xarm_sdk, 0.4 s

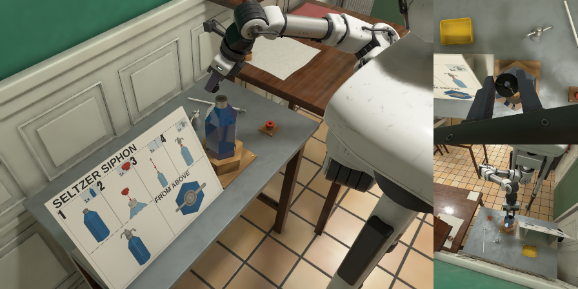R 661 21 1071, 41 17 -90, 38 -93 0, 30. Base. Camera 72 531 1632, 52 -46 -72, -67 -74 -1
arm.set_servo_cartesian([660.8, 20.6, 1071.0, -179.7, -26.1, 22.0])
arm.set_gripper_position(232)
base.move(0.0, 0.0, 0.0)

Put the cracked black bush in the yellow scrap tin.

arm.set_servo_cartesian([736.9, 95.7, 1053.4, -178.7, -19.6, 16.3])
arm.set_gripper_position(2)
base.move(0.0, -0.2, 0.0)
